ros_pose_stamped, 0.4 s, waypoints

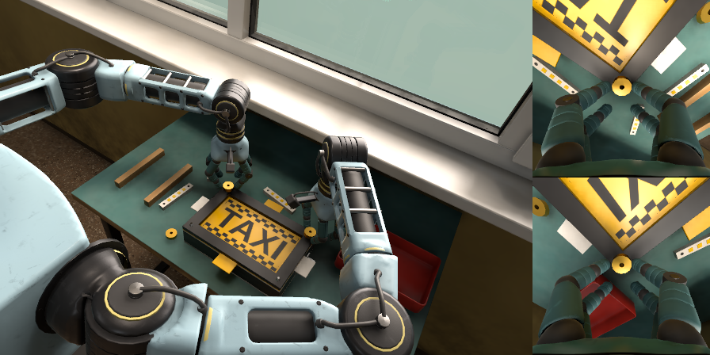R 493 -302 79, 0 0 -100, 64 77 0, 27, tips 19 -22 131, 19 21 132, -19 21 131, -19 -21 131. L 493 -57 79, 0 0 -100, -61 80 0, 26, tips 19 21 131, 19 -21 131, -19 -21 131, -19 22 131. Base. Camera -11 -420 731, 62 32 -72, 55 -83 10
right_pose: {position: {x: 0.4933, y: -0.3020, z: 0.0786}, orientation: {x: -0.342, y: -0.940, z: 0.001, w: 0.001}}
right_gripper: {position: 0.0267}
right_thumb: {thumb_x: 0.0186, thumb_y: -0.0221, thumb_z: 0.1308}
right_index: {index_x: 0.0186, index_y: 0.0208, index_z: 0.1316}
right_middle: {middle_x: -0.0186, middle_y: 0.0213, middle_z: 0.1310}
right_ring: {ring_x: -0.0186, ring_y: -0.0208, ring_z: 0.1312}
left_pose: {position: {x: 0.4927, y: -0.0567, z: 0.0790}, orientation: {x: -0.319, y: 0.948, z: -0.001, w: 0.001}}
left_gripper: {position: 0.0257}
left_thumb: {thumb_x: 0.0186, thumb_y: 0.0211, thumb_z: 0.1310}
left_index: {index_x: 0.0186, index_y: -0.0208, index_z: 0.1313}
left_middle: {middle_x: -0.0186, middle_y: -0.0213, middle_z: 0.1314}
left_ring: {ring_x: -0.0186, ring_y: 0.0215, ring_z: 0.1314}
base: {forward: 0.0000, left: 0.0000, turn_left: 0.000}

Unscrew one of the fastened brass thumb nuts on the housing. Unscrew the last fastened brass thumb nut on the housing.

right_pose: {position: {x: 0.4966, y: -0.2926, z: 0.0786}, orientation: {x: -0.101, y: -0.995, z: 0.001, w: 0.002}}
right_gripper: {position: 0.0087}
right_thumb: {thumb_x: 0.0186, thumb_y: -0.0139, thumb_z: 0.1289}
right_index: {index_x: 0.0186, index_y: 0.0057, index_z: 0.1267}
right_middle: {middle_x: -0.0186, middle_y: 0.0074, middle_z: 0.1270}
right_ring: {ring_x: -0.0186, ring_y: -0.0072, ring_z: 0.1272}
left_pose: {position: {x: 0.4850, y: -0.0522, z: 0.0790}, orientation: {x: -0.544, y: 0.839, z: 0.000, w: 0.001}}
left_gripper: {position: 0.0040}
left_thumb: {thumb_x: 0.0186, thumb_y: -0.0050, thumb_z: 0.1191}
left_index: {index_x: 0.0186, index_y: 0.0179, index_z: 0.1094}
left_middle: {middle_x: -0.0186, middle_y: 0.0175, middle_z: 0.1101}
left_ring: {ring_x: -0.0186, ring_y: -0.0172, ring_z: 0.1101}
base: {forward: 0.0000, left: 0.0002, turn_left: 0.001}
